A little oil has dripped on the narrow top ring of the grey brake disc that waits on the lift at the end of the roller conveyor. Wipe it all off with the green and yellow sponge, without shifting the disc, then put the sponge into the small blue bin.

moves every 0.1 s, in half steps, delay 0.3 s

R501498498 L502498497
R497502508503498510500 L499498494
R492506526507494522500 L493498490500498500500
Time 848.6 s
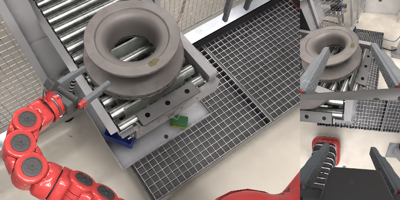C562 R561693430500600500583500555080e588631389 L452685366556532576581495442080e448679282

R486514547511492540500e553540515 L485498487500496500500e493500493
R483520566516488553500e572550519 L480498483500494500500e495504487
R487530574520486561500e586568514 L478498479500492500500e491502489
R488538575527482563500e585596511 L471498475500492500500e488504479
R497550564533478560500 L468496472500490500500e489502477
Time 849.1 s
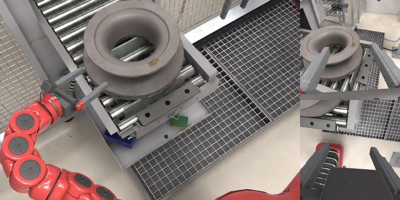C562 R559695435486599503581509558080e592634391 L450685364555532577582495443080e448680281

R507570549537474555500 L463498469500490500500
R519586521538472547500 L463498469500490500500
R524594497537474534500 L464498467502490501500
R526594474537476524500 L466498469502492501500
R526588457535480513500 L468496470500492500500e489492470
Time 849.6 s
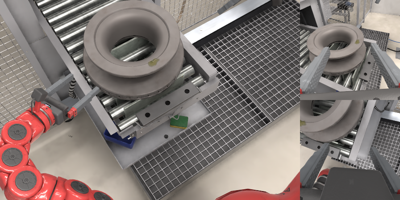C562 R557706449446583515562527573080e608654392 L444685359550532580586495449080e447681277

R526584442531482508500 L469496471500492500500e488486469
R528586426526482501500 L469498471500490500500e494490471
R527586416523482499500 L470500469500492500500
R524590411521482495500 L475500473500492500500
R520590413519484494500e443564428 L480498476500494500500
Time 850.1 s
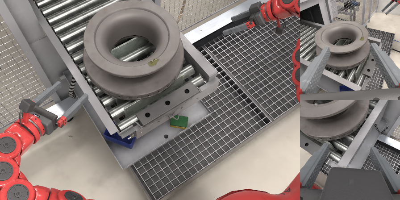C562 R564726441432569525545512588080e605690376 L436684353544532584589495455080e444680270

R513582426516486492500e448540441 L484498481500494500500
R508568440510488493500e461526455 L487498484
R504542463e479516475 L491498489500496500500
R504520483502496497500e493506493
R502506494e497502498
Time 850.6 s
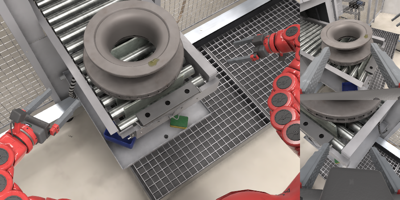C562 R568744424432568528536498593080e593704362 L431685348540532586591495459080e443680266

L504496498
hold
hold
hold
hold
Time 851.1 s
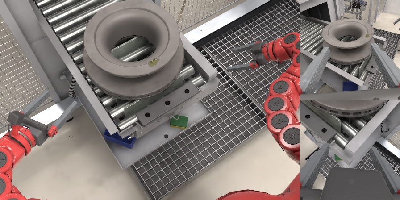C562 R568747422433569528535496594080e592705360 L430685348539532586592495460080e443680266

R502496497 L504494498
hold
hold
L502498497
hold
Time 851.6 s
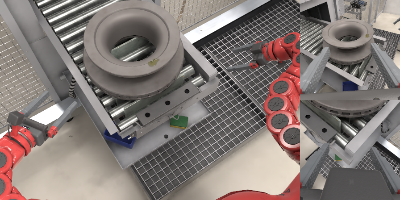C562 R568747422433569528535497594080e592705360 L431684348539532586592495460080e444680266

hold
hold
R503502500 L503502500
R503510500e498506503 L501510498e497510500
R503520500e498516503 L501518498e496520499
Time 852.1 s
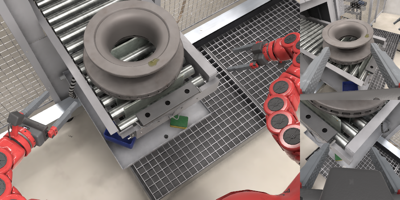C562 R568747422433569527535497594080e592705360 L431684347539532586592495460080e444680266

R501528498e496526502 L501526498e497530498
R501534498e499536502 L503534500e498536499
R501540498e499544502 L504542498e498544499
R503550500e502554501 L504550498e498552499
R503558500e502560501 L502556497e497558500
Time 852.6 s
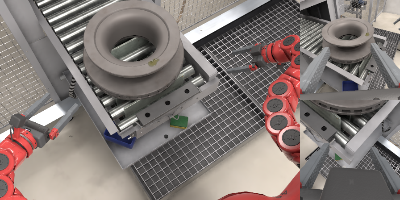C562 R568751422433569527535497594080e592707360 L430688347539532586592495460080e443683266

R501564498e503564500 L501564498e499562502
R501564498e501562498 L503564500e500562503
R501562498e501560498 L503562500e500560503
R503556500e500556500 L504556498e499556502
R501552498e500554500 L502552497e497552500
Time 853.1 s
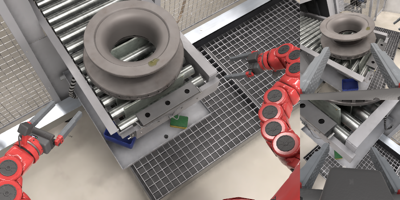C562 R568764422433569527535497594080e592721360 L430702347539532586592495460080e444697266

R501548498e499550502 L501548498e497548500
R501546498e499548502 L501544498e496546499
R502548497e499550502 L503546500e497548500
R503552500e500554500 L503550500e498552499
R501554498e500558500 L503554500e498556499
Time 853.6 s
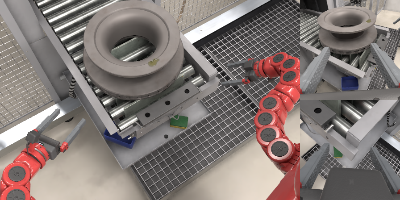C562 R568775422433569527535497594080e592730360 L430712347539532586592495460080e444707266

R501556498e502558501 L501556498e498558499
R501554498e500556500 L502554497e497556500
R501552498e500554500 L502552497e497554500
R501548498e499552502 L503548500e497550500
R501552498e499554502 L503552500e497552500
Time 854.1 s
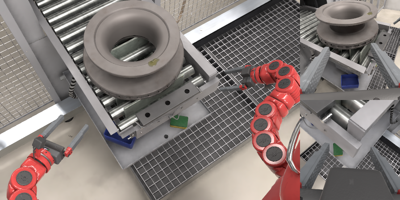C562 R568788422433569527535497594080e592744360 L431725347539532586592495460080e444721266

R501556498e502558501 L503554500e497556500
R503554500e502558501 L501554498e498556499
R503554500e502558501 L501554498e498556499
R501554498e500558500 L501556498e498556499
R501554498e500556500 L502554497e498556499
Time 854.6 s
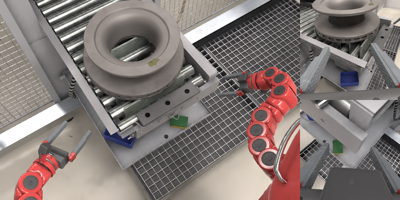C562 R568798422433569527535497594080e592753360 L431736347539532586592495460080e444730266

R501554498e500556500 L501554498e497556500
R501556498e502556501 L501554498e497556500
R501552498e500554500 L503552500e497554500
R500552500e499554502 L503552500e498552499
R502554501e500556500 L503554500e500554500
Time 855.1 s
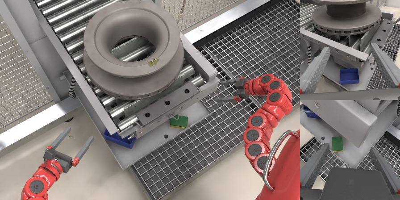C562 R568811422433569527535497594080e592767360 L430749347539532586592495460080e444744266

R500552500e502556501 L501550498e498554499
R501554498e500556500 L501552498e497556500
R501554498e500556500 L501552498e497556500
R501554498e500556500 L503554500e500556500
R501554498e502558501 L503554500e500556500
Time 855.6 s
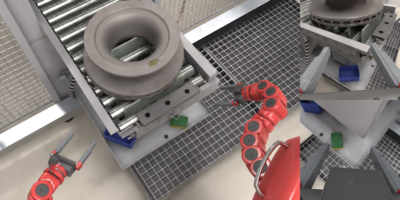C562 R568823422433569527535497594080e592779360 L431760347539532586592495460080e444756266

R501554498e500558500 L503554500e500556500
R501556498e500558500 L501554498e498556499
R501554498e500556500 L501554498e498556499
R503552500e502554501 L501552498e498554499
R503546500e500552503 L501546498e498550499
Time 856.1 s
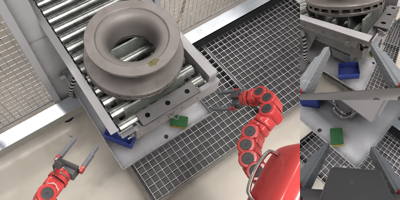C562 R568835422433569527535497594080e592791360 L431772347539532586592495460080e444768266

R502540501e498548503 L501540498e497544498
R500532500e499538502 L501530498e497536498
R500522500e499528502 L502522497e498526499
R501514498 L504514498
hold
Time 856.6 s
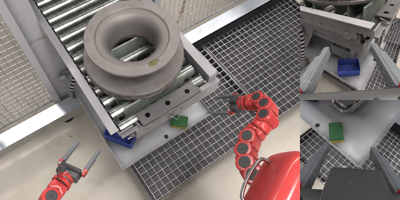C562 R568845422433569527535497594080e592802361 L430782347539532586592495460080e443778266

hold
hold
L500498500
hold
hold
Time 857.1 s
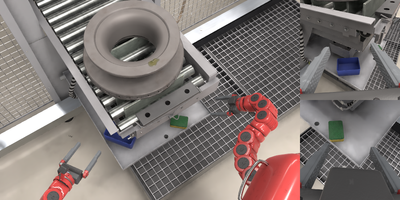C562 R568847422433569527535497594080e592804360 L431784347539532586592495460080e444780266

R487518501500498497500
R473542500498494496500
R454568499496490495500
R446584496496488492500
R439594493496486492500
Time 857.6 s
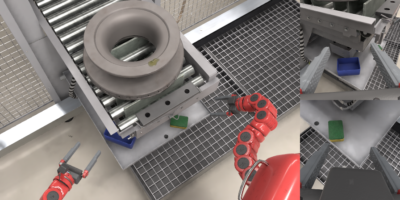C562 R566849422433569526533497594080e591805361 L431784347539532586592495460080e443780266

R435598491496486492500
R436596489496486492500
R440592492499488492500
R448578490499490492500
R457562492499492494500
